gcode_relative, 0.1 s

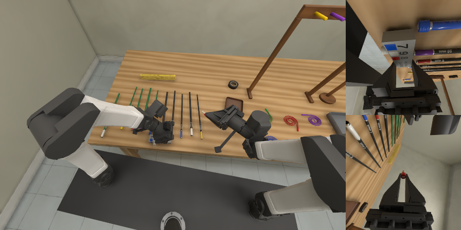R 374 -78 960, 62 77 -15, -13 28 95, 13. L 288 102 820, 7 -56 -82, 99 15 -2, 39. Camera 22 13 1492, 52 10 -85, 18 -98 0

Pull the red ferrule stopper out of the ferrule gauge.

T1 G91 G1 X0.0 Y0.0 Z0.0 A0.0 B0.0 C0.0 S2.6
T2 G91 G1 X1.7 Y-3.4 Z-0.4 A-0.4 B-0.5 C-0.2 S29.4
